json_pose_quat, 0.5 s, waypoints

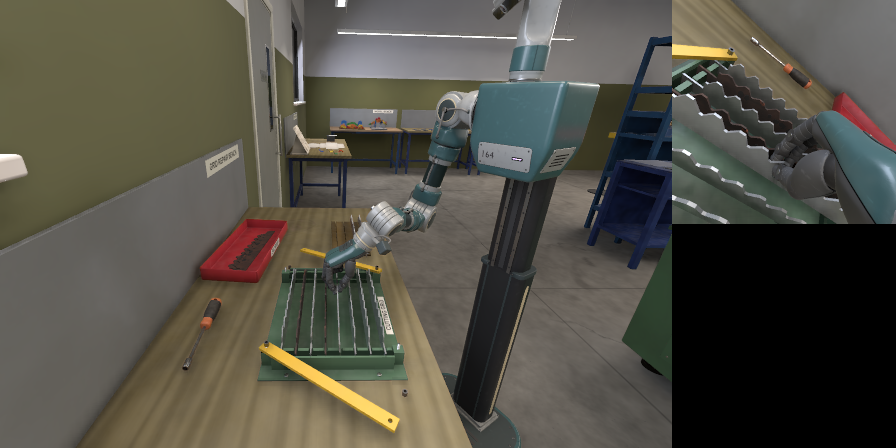R 482 -132 85, 4 -4 -100, 88 -48 5, 0, tips 16 42 123, 24 53 125, 6 53 125, -10 42 56, -22 42 51. Base. Camera 857 453 553, -49 -79 -38, -85 52 2
{"arm": {"position": [0.482, -0.132, 0.085], "rotation": [0.025, 0.860, 0.510, 0.007], "gripper": 0.000, "thumb": [0.016, 0.042, 0.123], "index": [0.024, 0.053, 0.125], "middle": [0.006, 0.053, 0.125], "ring": [-0.010, 0.042, 0.056], "little": [-0.022, 0.042, 0.051]}, "base": [0.000, 0.000, 0.000]}

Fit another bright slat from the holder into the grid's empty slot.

{"arm": {"position": [0.480, -0.132, 0.062], "rotation": [0.029, 0.859, 0.512, 0.009], "thumb": [0.023, 0.086, 0.092], "index": [0.017, 0.028, 0.111], "middle": [0.004, 0.028, 0.108]}, "base": [0.000, 0.000, -0.001]}
